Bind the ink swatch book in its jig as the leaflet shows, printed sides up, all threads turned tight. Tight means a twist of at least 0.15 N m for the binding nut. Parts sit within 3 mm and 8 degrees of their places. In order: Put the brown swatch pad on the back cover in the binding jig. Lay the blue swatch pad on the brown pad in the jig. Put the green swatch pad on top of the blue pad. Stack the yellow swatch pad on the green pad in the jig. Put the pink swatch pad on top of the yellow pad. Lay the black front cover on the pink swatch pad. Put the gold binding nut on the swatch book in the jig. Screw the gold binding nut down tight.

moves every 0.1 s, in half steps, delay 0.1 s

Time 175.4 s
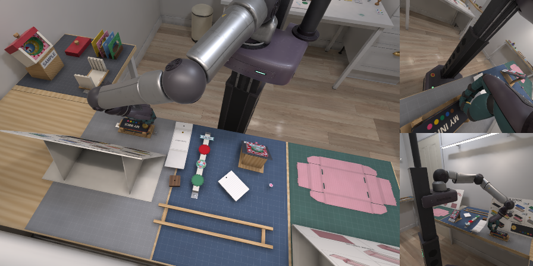C556 R451682385501600501592498540000t519542622i524550625m505557625r490543556l478542551e495584343

hold
Rt499519491
Rm500485493
hold
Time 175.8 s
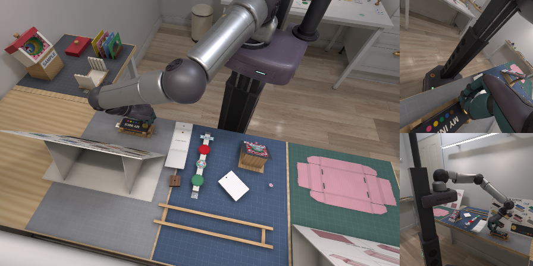C556 R451682385501600502592498540000t519545621i527551625m507554625r490543556l478542551e495584343

Rt498510495i495492497m499491495r500500501l501499501
Rt496493500i497506500m497503498r500500504l501498503
Rt495478502i498518501m498514500r500499506l501497506
Rt495474503i500519501m500516500r500498508l501498507
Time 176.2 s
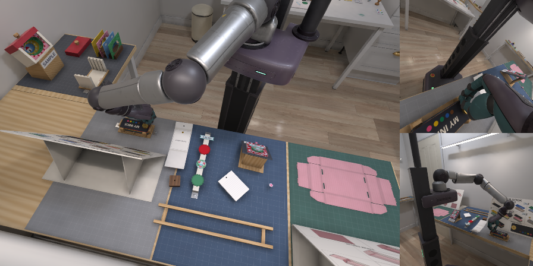C556 R451682385501600501592498539000t520545619i525557626m507558624r490542560l479540554e495584343

Rt494470504i500515500m499516501l500499505
Rt493476503m499507501r500498503
Rt498494501r500500502l500500501
Rt500503500m500499500r500500501
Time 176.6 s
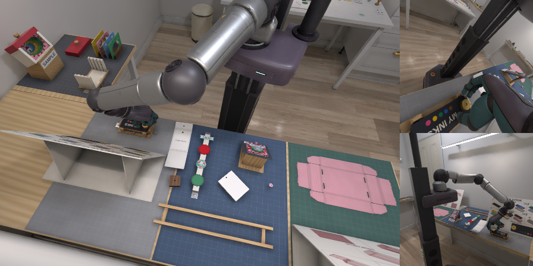C556 R451682384501600501592499540043t513514624i525572626m506572626r490540565l479539559e495584342

R501498497t502507500i499500500r500500501
R503498489499500503500t502506500i499499500
R502498487
hold
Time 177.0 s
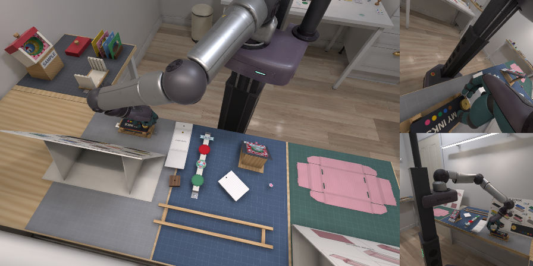C556 R451682383500600501592500540035t515521624i524572626m506571625r490540566l479539559e496584342

hold
hold
R502500499497484499500t500502500i500498500m500498500
R504500499497468499500t500504499i500497499m500498499r500500499
R504502499500444500500t500502500i500498500m500498500r499500500
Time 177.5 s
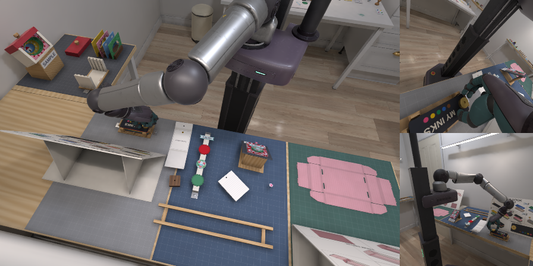C556 R451682382500600500590500544032t515523624i524570626m506570625r490540566l479539559e497583341

R502502499500428500500t500507499i500496499m500497499r500500499e562510465
R503502501500430500500t500498500i500501500m500501500r500500501
R501500502500442500500t500505499i500497499m500498499r500500499l500500499
R501500502500462500500t500501501i500497501m500497501r500500501l500500501
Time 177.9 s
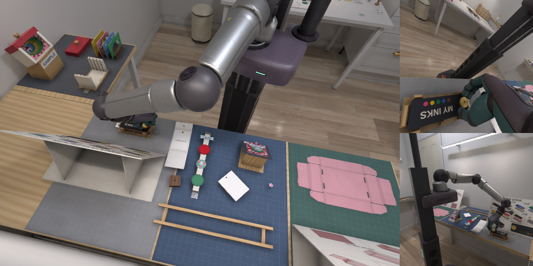C556 R451683381500600499568500573027t515527624i524568625m506569624r490540566l479539559e507584336

Ri500497501
Rt500502501i500497501m500497501
Rt500504500i500494500m500495500
Rt500505500i500494500m500495500
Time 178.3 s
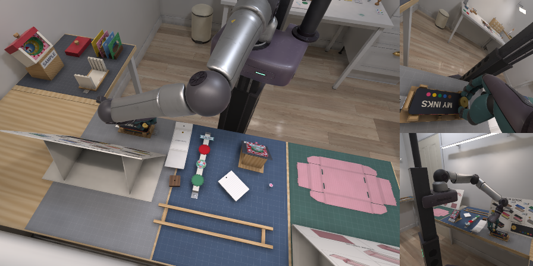C556 R451683381500600499559500581021t515529625i524564626m506565625r490540567l478539560e509585335

Rt499500500m500495500
Rt500506499i499496499m500498499r500500499l501500499
Rt501515495i499493497m500495497r500500497l501500498
Rt502524492i498489496m500492496l501500497
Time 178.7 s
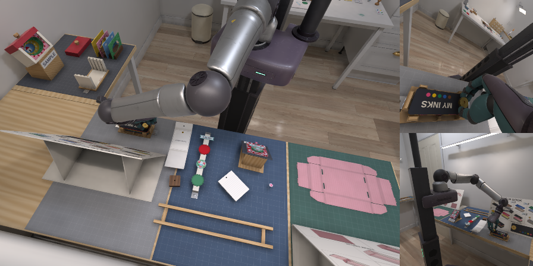C556 R451683381500600500559500581017t515530625i524561626m506562625r490540566l479539559e509585335

R501498502500502500500t502524491i498488495m500490495r500500497
R501498502500514500500i498487496m499489496r500500497l501500497
R501498502500528500500r500500497
R501500502500546500500r500500497l501501497e461502521
